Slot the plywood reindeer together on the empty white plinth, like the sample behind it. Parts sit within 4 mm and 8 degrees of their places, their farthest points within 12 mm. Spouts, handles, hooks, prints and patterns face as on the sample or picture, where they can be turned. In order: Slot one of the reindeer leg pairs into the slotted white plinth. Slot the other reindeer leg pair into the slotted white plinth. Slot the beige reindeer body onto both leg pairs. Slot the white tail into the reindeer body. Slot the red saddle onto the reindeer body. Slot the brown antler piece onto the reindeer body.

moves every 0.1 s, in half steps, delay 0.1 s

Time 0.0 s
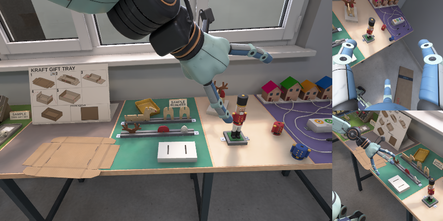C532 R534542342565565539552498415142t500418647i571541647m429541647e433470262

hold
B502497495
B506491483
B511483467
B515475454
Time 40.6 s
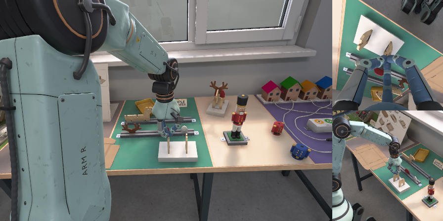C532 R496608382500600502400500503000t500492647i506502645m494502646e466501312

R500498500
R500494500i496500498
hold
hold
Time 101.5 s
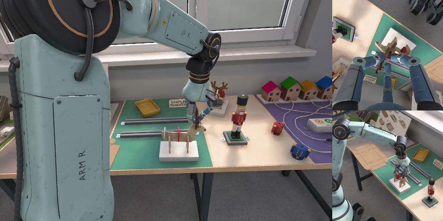C532 R522590381497600509400497501017t500483646i514508646m486508646e470501311

R497496503487498496500
hold
R500498500
hold
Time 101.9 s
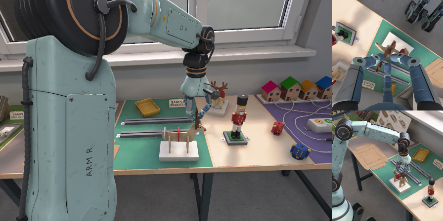C532 R521589381500600499400500501017t500483646i514508646m486508646e471503313

R500500500
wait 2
Rt500504500i497498500m504498500
hold
Rt500504500i496498500m504498500
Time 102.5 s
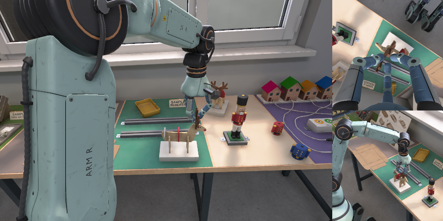C532 R521589381499600500400499501016t500484646i514508646m486508646e471503313

Rt500504500i496498500m504497500
Rt500504500i496498500m504497500
Rt500504500i496498500m504497500
Rt500504500i496498500m505497500
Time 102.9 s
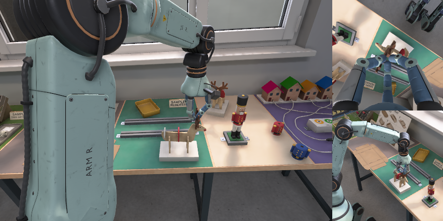C532 R521589381499600500400499501005t500489646i509505646m491505647e471503313

Rt500504500i496498500m504498500
R500502500t500505500i496498500
R503506500t500504498i494497497m506497496
R504512501t500505497i494496496m507496496
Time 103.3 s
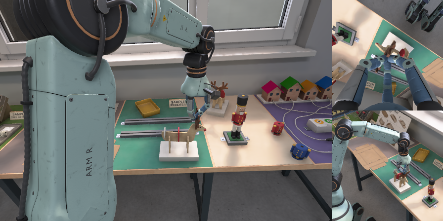C532 R521589381499600500400499501000t500492647i507504648m493504648e471503313

R504514501i493496496m508495496
R500512500t500505498i494496497
R499512499t500508496i490494494m512493493
R497516500499500501500t500509496i488493493m513493493
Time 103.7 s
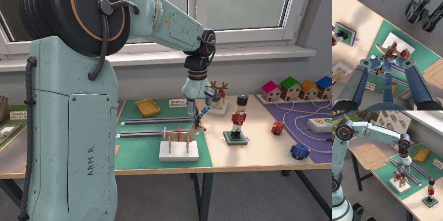C532 R522591381500600500400500501000t500493647i506504647m494503648e472503314

R497522500t500510496m513492492
R497526500t500510495i486492491m514492491
R497528500t500510495i486491491m515491490
R497526500t500511494i485490490m516490489
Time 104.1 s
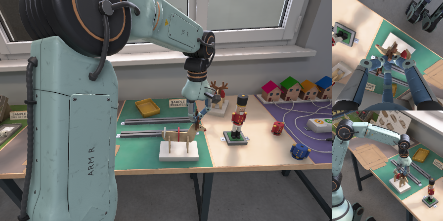C532 R522593381500600500400500501000t500494646i506504647m494504648e472503315

R497514500t500512494i484489489m517489488
R497500500i483489488m518488487
R499494499t500513493i482488487m519488486
R500488500t500515491i481488486m520488485
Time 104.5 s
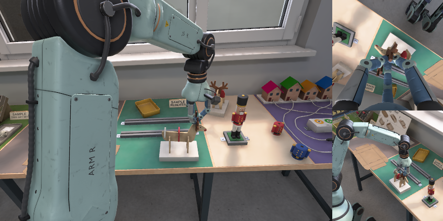C532 R522593381499600499400499501000t500494646i506504647m495504648e473503315

R500488500t500516491i480488486m521488485
Ri479488485m522487484
Rt500517490i478487484m523487483
Rt500518489i477487482m524486481
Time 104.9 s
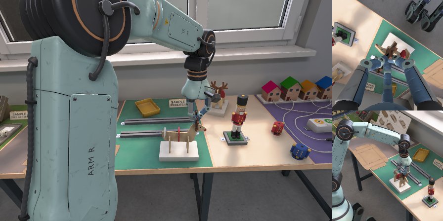C532 R522592381499600499400499501000t500494646i505503647m495503647e472503314

Ri476486482m525486481
Rt500519488i475486480m526485479
hold
Rt500512492i483490487m518489486
Rt500498497i498498495m502499495
Rt500489500i509504499m491506499
Rt500489500i511505500m490507500
Rt500492502i509505502
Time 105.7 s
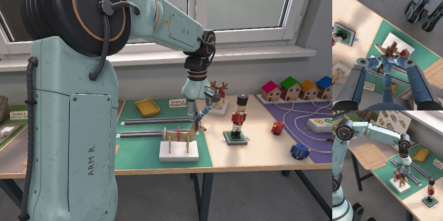C532 R522592381499600499400499501006t500488645i509505645m491505645e472503314

hold
Ri501501501m499501501
R500498500
R501488501m500499500
R502476504497502500500t500501500i499500500m501499500
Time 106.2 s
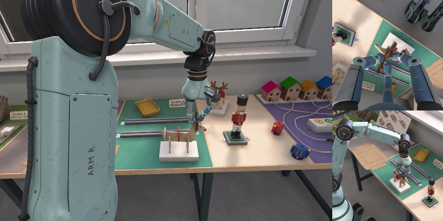C532 R522591381499600499400499501020t500482647i516508647m485510647e472503314

R500464503497504500500
R499460501499508501500
R493470499500526500500
R485488502499544499500
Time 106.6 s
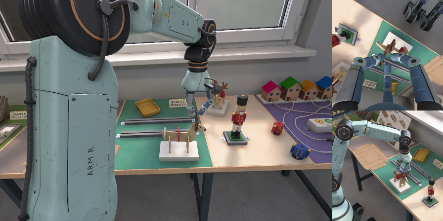C532 R522584381498600498400499504018t500483647i515508647m485509647e472503314

R475496504500554497500
R468498503501558499500
R460498502501560499500
R460500502501560499500
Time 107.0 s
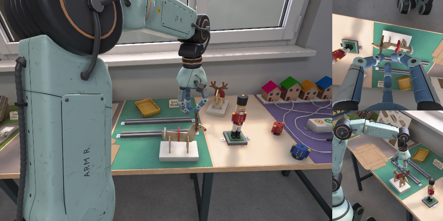C532 R517582382499600499409499541018t500483647i515508647m485509647e470502312

R465502503501556499500
R472502502500552500500
R480500501500542500500
R489500501500532500500
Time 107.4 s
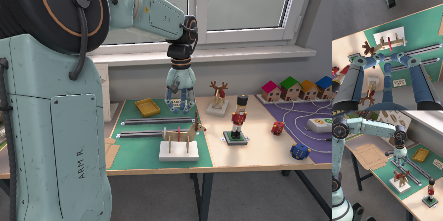C532 R509583382499600499435500576018t500483647i515508647m486509647e467501309

R493500502500524500500
R496500502500516500500
hold
hold
